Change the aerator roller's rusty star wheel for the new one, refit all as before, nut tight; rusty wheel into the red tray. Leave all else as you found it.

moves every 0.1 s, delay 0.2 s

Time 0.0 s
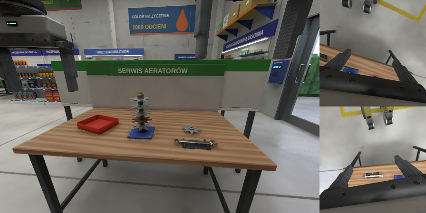C518 R528498297501600500400501497110e577477257 L436513314500600500400500497110e404485255 E498517

hold
R500498500 L500498500
R500493500e500493500 L500493500e500493500
R500486500e501485500 L500486500e500485500
R500480500e500480500 L500480500e500480500
R500475500e498479500 L500475500e502478500
R500475500e498478500 L500475500e502478500
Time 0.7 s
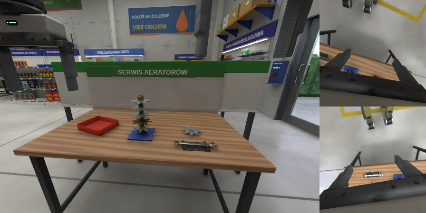C518 R528497297501600500400501497110e577477257 L436512314500600500400500497110e404485255 E498517

R500477500e498478499 L500477500e501478500
R500479500e499479499 L500479500e500479500
R500480500e500480500 L500480500e500480500
R500481500e501480500 L500480500e499480500
R500481500e501480501 L500481500e499480500
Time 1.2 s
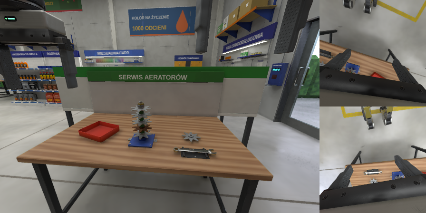C518 R528496297501600500400501497110e576477257 L436511314500600500400500497110e405484256 E498517

R500480500e500480501 L500480500e500480500
R500480500e500480501 L500480500e500480500
R500479500e500479500 L500479500e500479500
R500480500e501479500 L500481500e499479500
R500485500e503480500 L500485500e497480499
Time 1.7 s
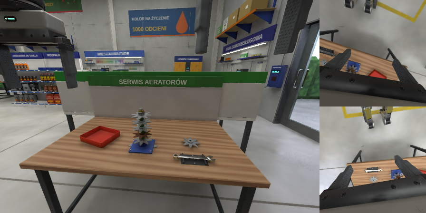C518 R528496297501600500400501497110e576477257 L436511314500600500400500497110e404485256 E498517

R500492500e504487500 L500491500e497487500
hold
hold
R500499500
hold
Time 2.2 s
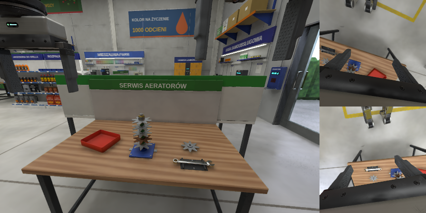C518 R528498297501600500400501497110e577477257 L436513314500600500400500497110e403485255 E498517

hold
B502500502
B510500511
B521500523
L499501502 B534501536
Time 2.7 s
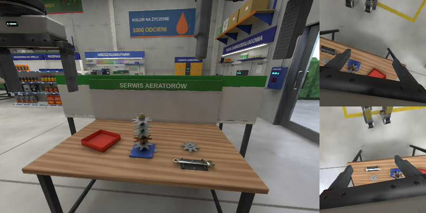C517 R528498297501600500400501497110e577477258 L436512314500600500400500497110e403485256 E498517

R499501503 B544502548
B553503557
B559503564
R499500501 L499500501 B563504569
L499500500 B565504571
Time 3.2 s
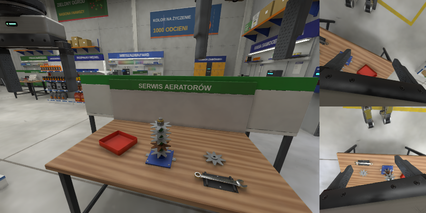C517 R528498297501600500400501497110e577477257 L436513314500600500400500497110e403485256 E498517

B564505570
B562504568
B557504563
B550503555
R500499499 B541502545
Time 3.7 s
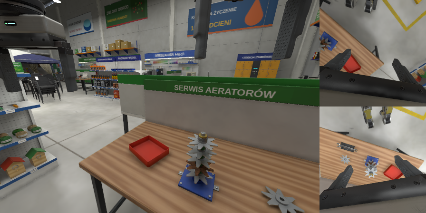C518 R528498297501600500400501497110e577477257 L436513314500600500400500497110e403485255 E498517

L500499499 B530501534
L501499499 B519500521
hold
R501500498 B501500496
B500500486
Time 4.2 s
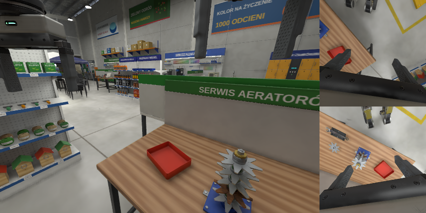C518 R528498297501600500400501497110e577477257 L436513314500600500400500497110e404485255 E498517

L501500500 B501500477
R501500501 L501501502 B502500468
L501500501 B503500460
B503500451
L501500501 B503500444
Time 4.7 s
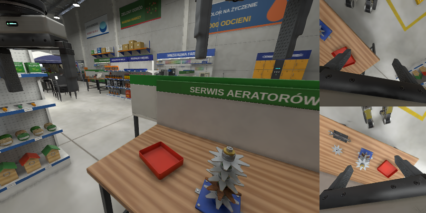C518 R528498297501600500400501497110e577477257 L436513314500600500400500497110e404485256 E498517

R501500500 B503500437
R501500500 B504500432
B504499427
B504499423
L501500500 B504500421
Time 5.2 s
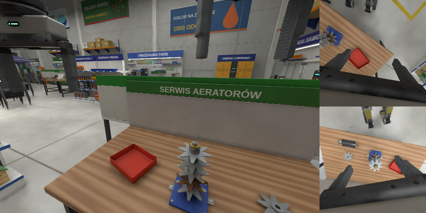C518 R528498297501600500400501497110e578477257 L436513314500600500400500497110e404485256 E498517

B504500419
B504500419
B504500420
B504500422
B504499424
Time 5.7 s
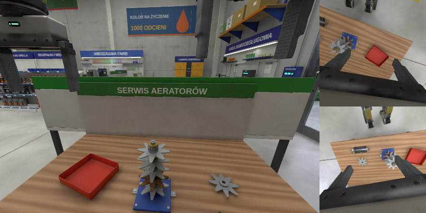C518 R528498297500600500400500497110e577477257 L436513314500600500400500497110e404485256 E498517

B504499428
B504500434
B503500440
B503500447
L499500499 B502500455
